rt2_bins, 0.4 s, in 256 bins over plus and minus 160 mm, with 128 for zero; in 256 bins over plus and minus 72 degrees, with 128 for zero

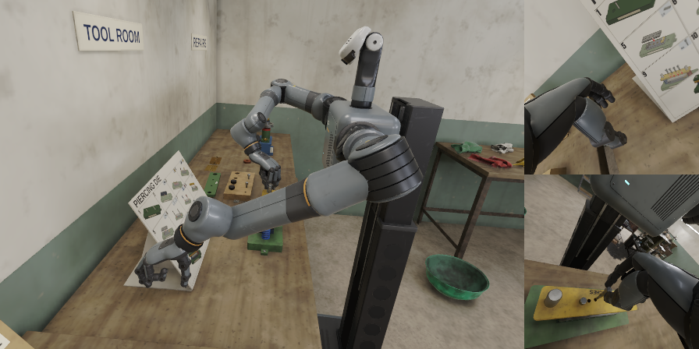R 313 -51 168, -7 4 -100, -88 46 8, 0, tips 16 36 124, 25 59 125, 6 45 64, -13 42 56. L 520 421 112, 0 0 -100, -100 -4 0, 65, tips 17 -6 123, 27 -87 125, 6 -87 125, -13 -40 66. Base. Camera 272 976 633, 6 -92 -38, -99 -9 6

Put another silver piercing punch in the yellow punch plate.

0 126 130 126 127 128 128 255 128 128 128 128 128 128 128 128 128 128 128 128 128 128 128 128 128 128 82 128 128 128 128 128 128 128 128 128 128 128 128 128 128 128
